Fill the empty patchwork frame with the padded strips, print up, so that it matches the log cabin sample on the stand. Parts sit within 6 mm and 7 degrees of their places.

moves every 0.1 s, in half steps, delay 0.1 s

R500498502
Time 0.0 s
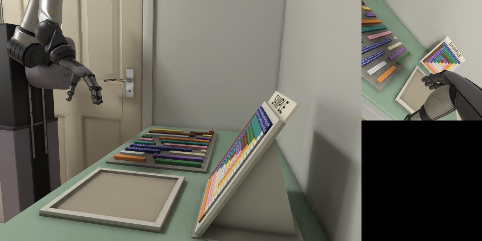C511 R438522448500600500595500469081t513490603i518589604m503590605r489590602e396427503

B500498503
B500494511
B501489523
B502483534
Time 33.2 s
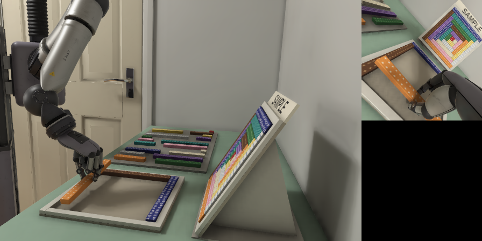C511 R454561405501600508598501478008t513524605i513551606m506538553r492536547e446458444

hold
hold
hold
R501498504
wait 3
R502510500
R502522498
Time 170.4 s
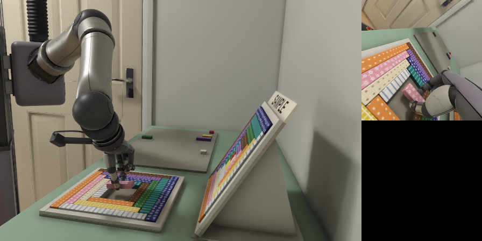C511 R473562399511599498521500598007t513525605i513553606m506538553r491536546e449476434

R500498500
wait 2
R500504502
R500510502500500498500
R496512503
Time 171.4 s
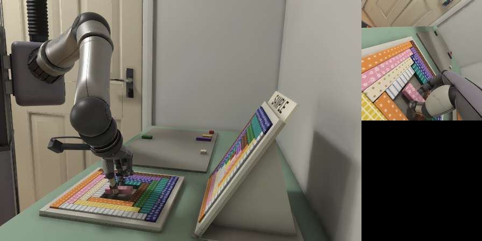C511 R472565398511599498521500598007t513525605i513553606m506538553r491536546e449478433

R502514500503500520500t500507498i501493498
R500508502500500514500t500502499i500498499
R501502504493500509500t500499500i500501500
R501494506479500507500t500498500i500502500
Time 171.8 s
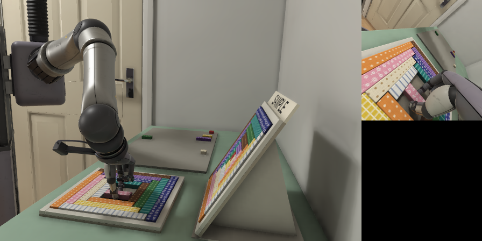C511 R472567398501600499521500598008t512525605i513553606m506538553r491536546e450482432

R501490508467500507500t500497500i500503500
R499488504461500508500t500496500i500504500
R498488498463500507500t500494500i500507500m500499504r500499504
R496492482473500506500t500496500i500505500m500498506e510482527
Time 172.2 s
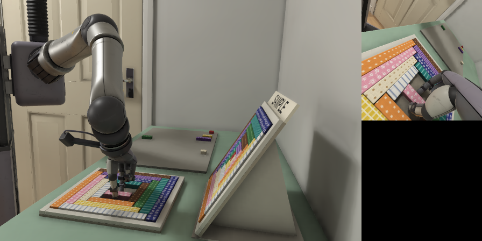C511 R472567398498599487521513597012t512522605i513556606m506538553r491536546e454477439

R494496471m500499506r500500505
R491498467m500500505r501499505
R492498469m500501504
R493500479r500499503
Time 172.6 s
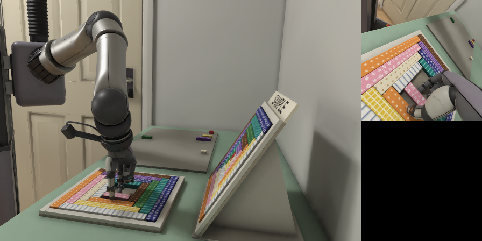C511 R472566394495596473520527594018t512518605i513561606m506536559r491535552e455475441

hold
R499500496
hold
Ri500498500
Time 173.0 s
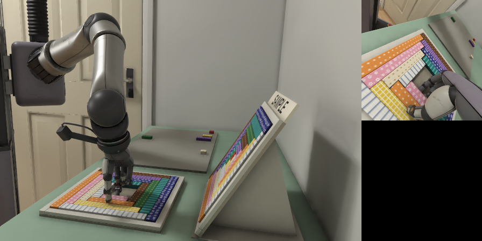C511 R471566391495596473520528594020t512517605i513563606m506537562r491534555e454477439

R498500500
Ri500497499
hold
R501500504i500497499
R502498512i500496500
R502492516
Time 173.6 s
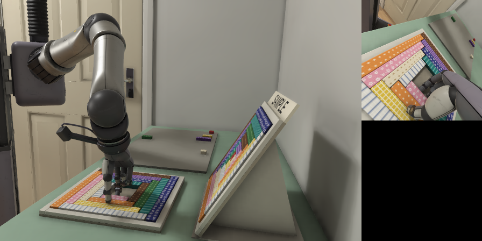C511 R471566391495596473520528594019t512517605i512562605m506537562r491534555e454477439

R502480514
R507470521i501500500
R516464540502500500500i500502500
R528468569504500499500
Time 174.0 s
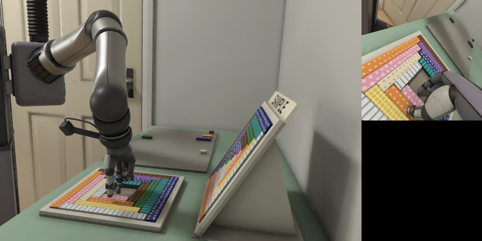C511 R472563394495596473520528594018t512517605i513559605m506537562r491534555e455475442

R542476597506500499500e512460557
R551486616508498499500
R554492626508498499500
R554496628508498499500
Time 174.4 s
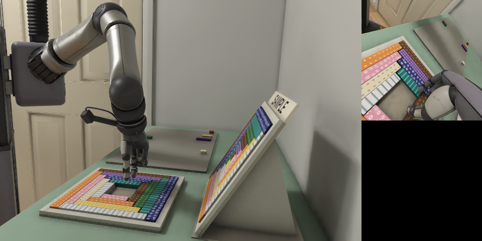C511 R479560409496597476520525595019t512517605i513561605m506537562r491534555e457468450

R555498630508500499500
R555500630508500499500e509480561
R555498630508500499500
R555498630508498499500
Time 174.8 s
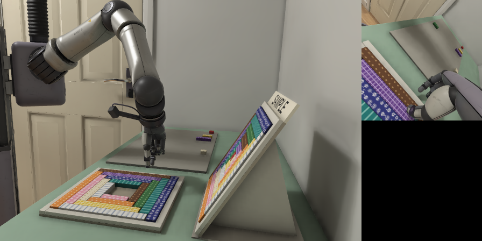C511 R488560430496598480520521596019t512517605i513561605m506537562r491534555e459464462

R555498630508498499500
R555498630510500499500
R555498630510500497500
R555498630510500497500e503500552
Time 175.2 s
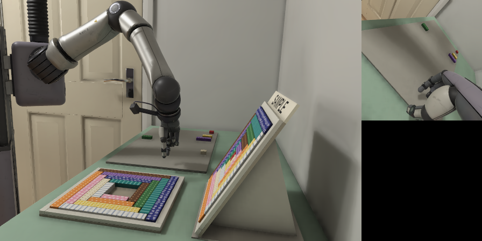C511 R498560451497599484520516597019t512517605i513561605m506537562r491534555e460462473

R552498628508498497500e503504550
R554498628508498499500e505510550
R555498630508500499500e505514550
R555498630508500499500
